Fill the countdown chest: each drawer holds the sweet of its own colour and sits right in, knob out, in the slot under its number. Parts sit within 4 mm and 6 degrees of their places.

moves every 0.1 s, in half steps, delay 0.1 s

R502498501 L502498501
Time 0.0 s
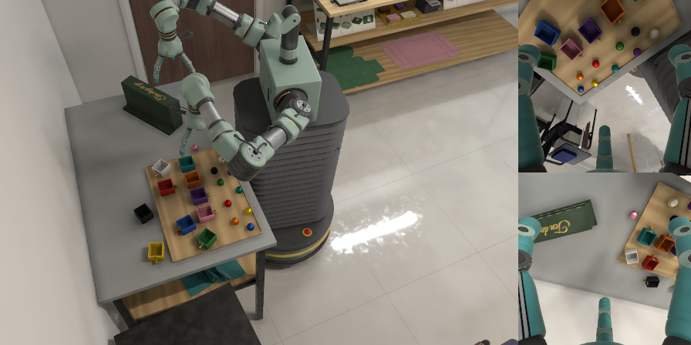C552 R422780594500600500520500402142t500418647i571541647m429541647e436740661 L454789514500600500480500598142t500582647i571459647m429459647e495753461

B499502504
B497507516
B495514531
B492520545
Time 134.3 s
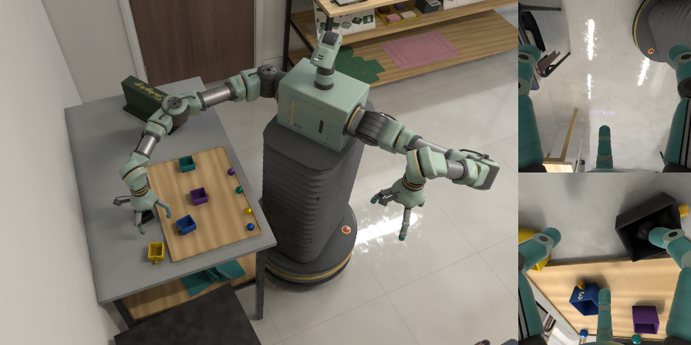C552 R405853476510599489534507594106t500439647i553531647m448530647e429783545 L609788441500600500417500556142t500582647i571459647m429459647e667764462

R493470512
R485476521502500501500
R476486530503500503500
R468496539506500505500
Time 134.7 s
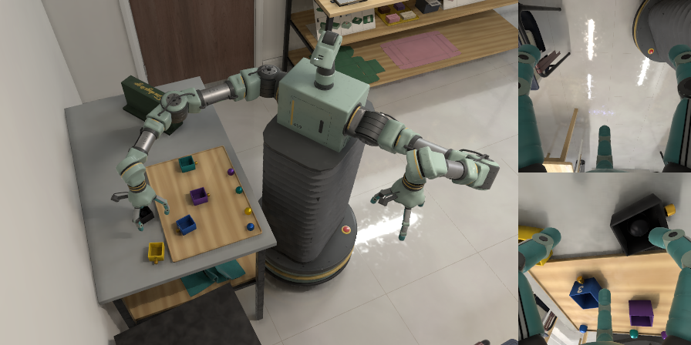C552 R403849478509599490534506594106t500439647i553531647m448530647e428780547 L609788441500600500417500556142t500582647i571459647m429459647e667764462

R462504547508500506500
R458506550508500506500
R460506547506500507500
R463504544506500507500
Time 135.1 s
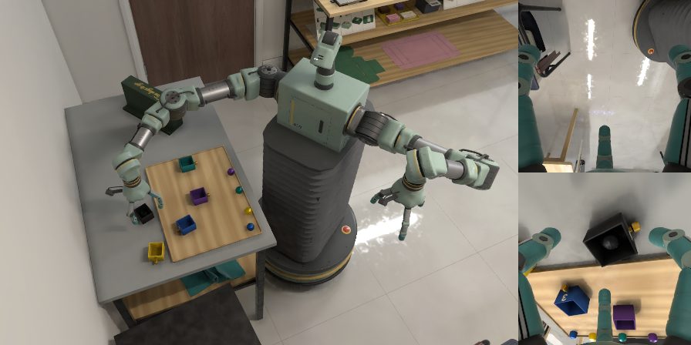C552 R395850486505600495534503594106t500439647i553531647m448530647e427780550 L609788441500600500417500556142t500582647i571459647m429459647e667764462

R470504538506500505500
R476502530505500503500
R485500521
hold
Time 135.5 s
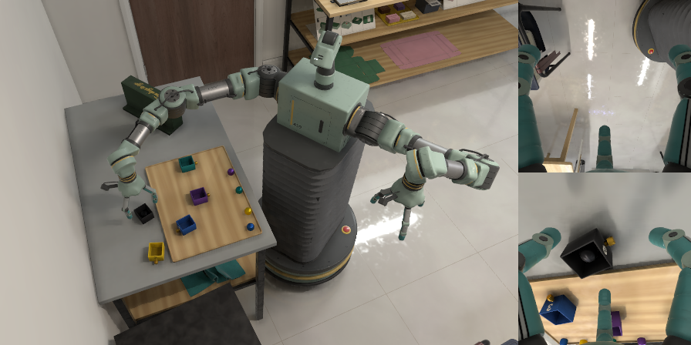C552 R390851492503600497534501594106t500439647i553531647m448530647e426780552 L609788441500600500417500556142t500582647i571459647m429459647e667764462

hold
hold
R502514501493500496500t500507500i496498500m503498500
R501532502485500492500t500514500i490494500m510494500
R501540504484500488500i490494500
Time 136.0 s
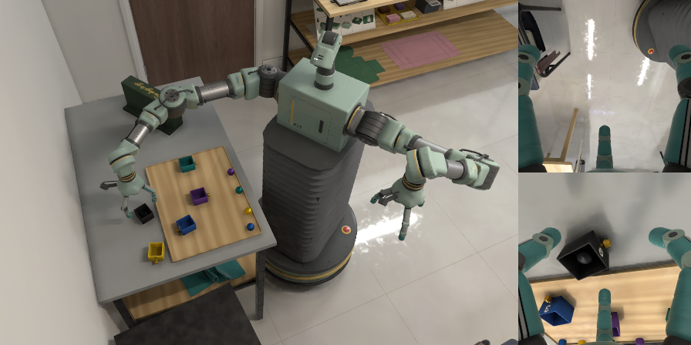C552 R390853492504600495534503594101t500443647i551530647m449529647e426782554 L609788441500600500417500556142t500582647i571459647m429459647e667764462

R499532504485500490500t500507500i490494500m510494500
R501518502490500493500i490494500m510494500
R501508504t500502500i490494500m510494500
R502500501t500509500i490494500m511494500
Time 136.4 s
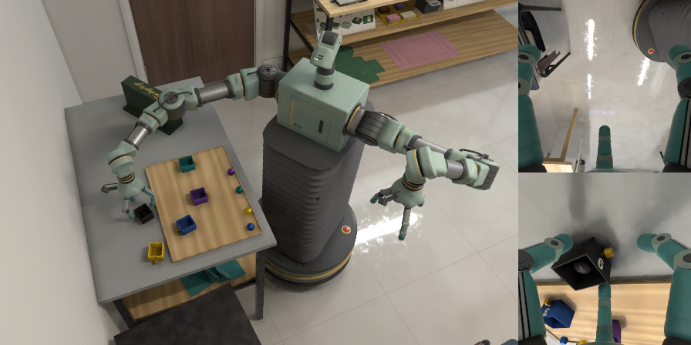C552 R390858492510599487534508594075t500452647i539522647m462522647e425786556 L609788441500600500417500556142t500582647i571459647m429459647e667764462

Rt500512500i490494500m511494500
Rt500512500i490494500m510495500
Rt500512500i496497500m505497500
Rt500499500i496498500m500499499
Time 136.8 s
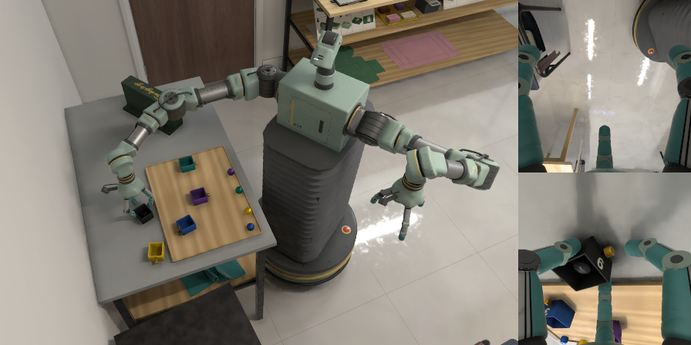C552 R390859492511599487534509594052t500463647i527516647m472518648e425786556 L609788441500600500417500556142t500582647i571459647m429459647e667764462

Rt500503498i497498498m506494497
Rt500506497i493496497m511490495
R501494504t500508498m510492497
R504476513498504501500t500508498
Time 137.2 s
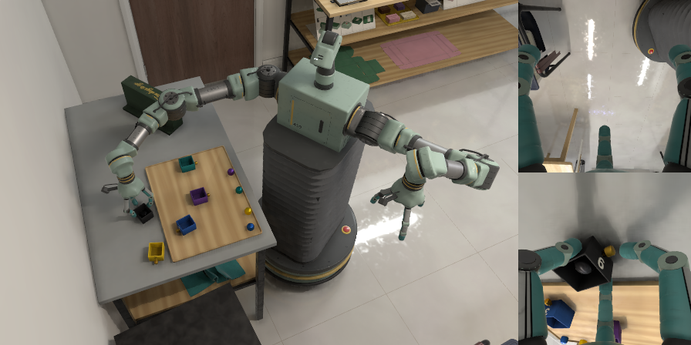C552 R390859492511599487534509594047t500463647i522513645m474518646e425786556 L609788441500600500417500556142t500582647i571459647m429459647e667764462

R507454531498508501500m506491498
R512438567498516499500
R519432601499524498500m505490497
R523434627499532498500
